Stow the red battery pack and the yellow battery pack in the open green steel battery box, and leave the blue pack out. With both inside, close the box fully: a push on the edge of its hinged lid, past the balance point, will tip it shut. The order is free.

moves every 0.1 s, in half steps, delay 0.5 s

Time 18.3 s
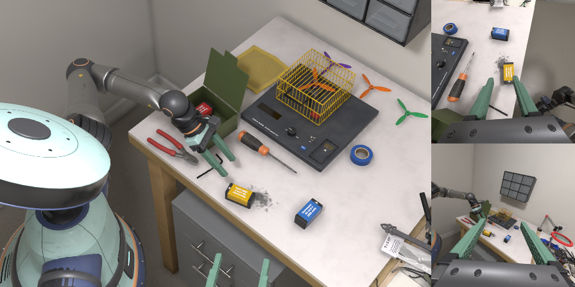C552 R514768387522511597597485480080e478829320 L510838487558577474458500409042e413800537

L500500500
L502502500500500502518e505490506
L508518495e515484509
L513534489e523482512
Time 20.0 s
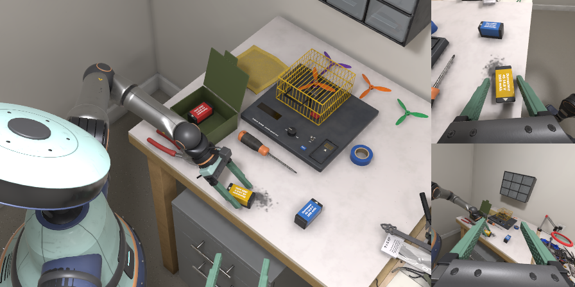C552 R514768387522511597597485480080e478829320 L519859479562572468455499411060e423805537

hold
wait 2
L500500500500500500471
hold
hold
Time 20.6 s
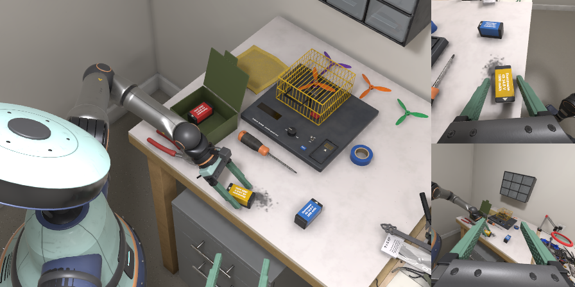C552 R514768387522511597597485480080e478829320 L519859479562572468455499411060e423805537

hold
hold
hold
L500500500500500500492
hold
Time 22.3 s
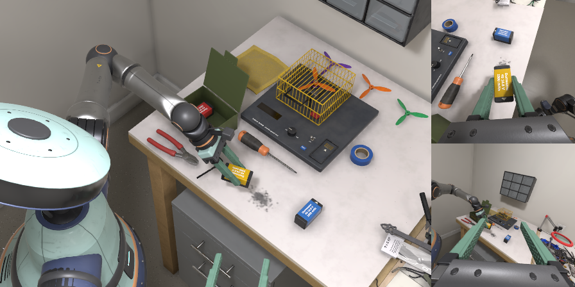C552 R514768387522511597597485480080e478829320 L516840484557580482471499404035e427791540

L480498560500466502500
L480502560500466500500
L480506560500466498500
L480506560502466498500
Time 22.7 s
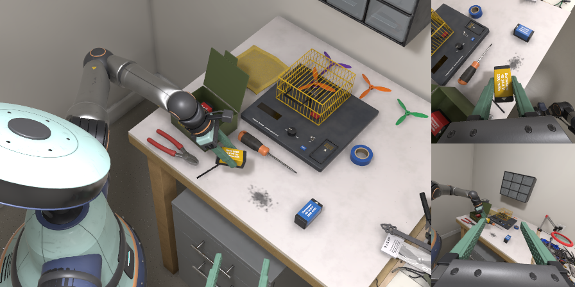C552 R514768387522511597597485480080e478829320 L512834494554584497496499400035e425794540

L480506560502464498500
L479506558502466496500
L478506560503466494500
L478506560505466493500
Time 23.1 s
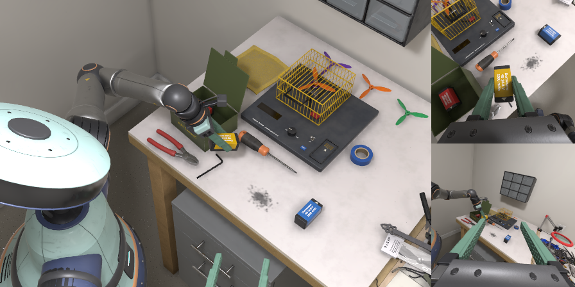C552 R514768387522511597597485480080e478829320 L507834508552585510521499402035e419804536

L478506560505468491500
L476506561507472491500
L479506552509480489500
L484506542511488487500
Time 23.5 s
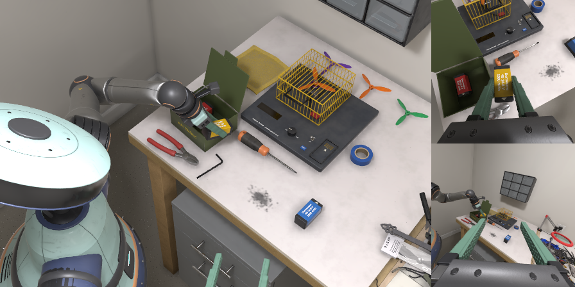C552 R514768387522511597597485480080e478829320 L502836523549583527549499413035e412813531

L490502525509496491500
L495500511504498496500
hold
hold
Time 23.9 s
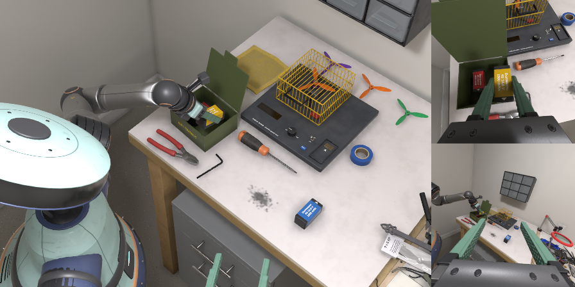C552 R514768387522511597597485480080e478829320 L498837534548579539565499424035e407818528

L500498500
L504508504502500500500e496494502
L511528509
L517546512502500498500
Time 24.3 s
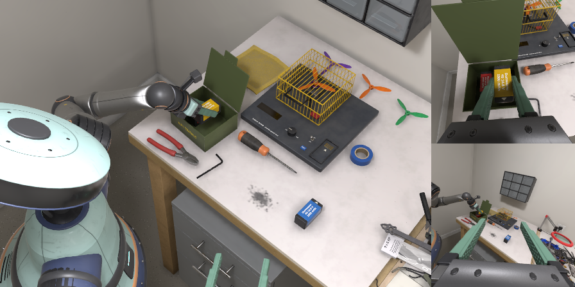C552 R514768387522511597597485480080e478829320 L496837539550574545567499426035e401821523

L520556516504500496500
L517558514
L515558511
L511550507
L502538504
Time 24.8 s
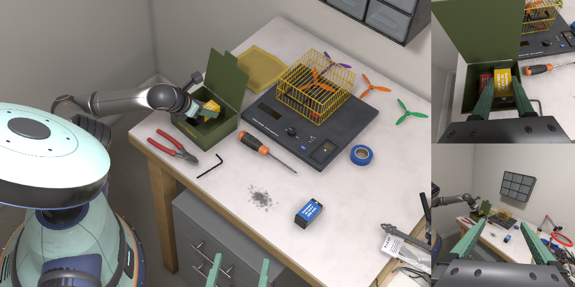C552 R514768387522511597597485480080e478829320 L497842541550573546567500426035e401821522

L500522500
hold
hold
hold
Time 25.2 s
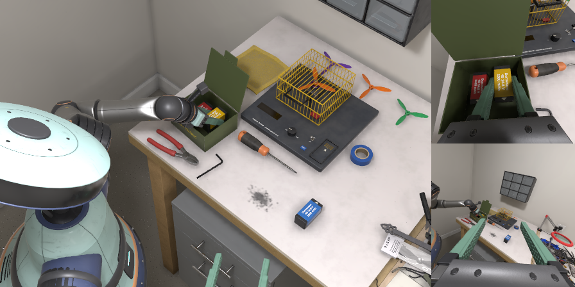C552 R514768387522511597597485480080e478829320 L501853543552572547567500426035e401824520

L500502498500500500510
L500502498500500500507
hold
hold
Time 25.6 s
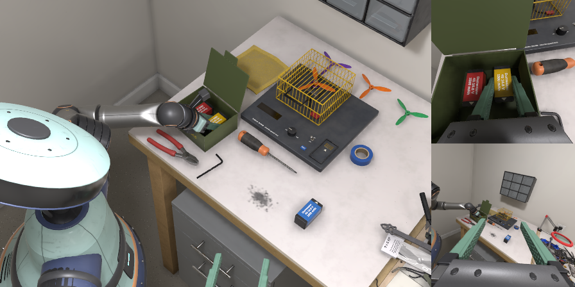C552 R514768387522511597597485480080e478829320 L501858544552571547567500426035e400825519

L498488500
L496468500e499486512
L496446498e502480520
L493426495
L493418493
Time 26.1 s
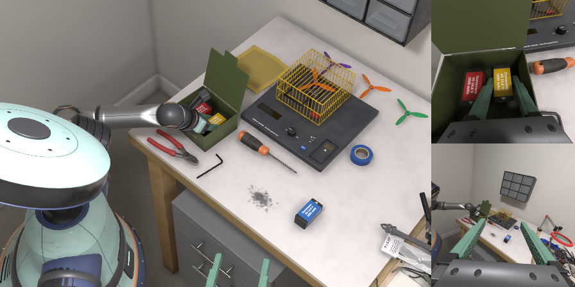C552 R514768387522511597597485480080e478829320 L501858544552571547567500426042e400826519

L493422495
L494434497
L496448496
L498464498
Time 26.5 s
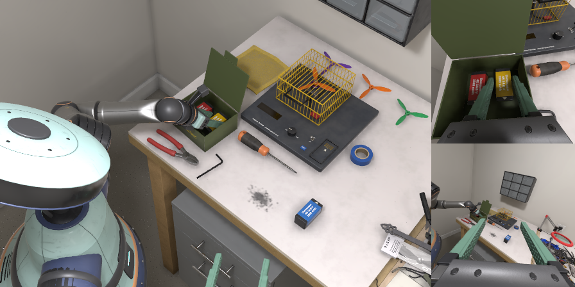C552 R514768387522511597597485480080e478829320 L501852543552571547567500426042e400823521

L498486500
L500496500
hold
hold
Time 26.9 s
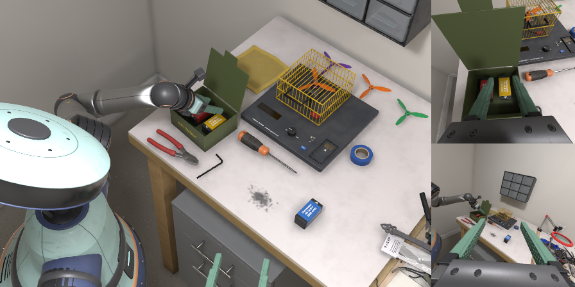C552 R514768387522511597597485480080e478829320 L499836542552571547567500426042e403820525

L505484512500502500538e503488510
L510464523
L515448535500500498500
L518434542502500496500
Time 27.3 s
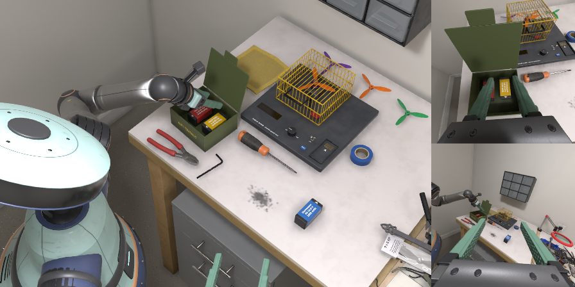C552 R514768387522511597597485480080e478829320 L499831542552571547567500426042e405819526

L523428550504500496500
L527430554504500498500
L536440557504500498500
L543456556
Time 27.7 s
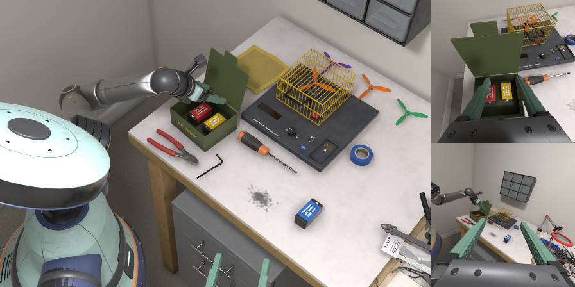C552 R514768387522511597597485480080e478829320 L501824546552571547567500426067e408815529

L543492546
L538520537
L526534524
L513532511
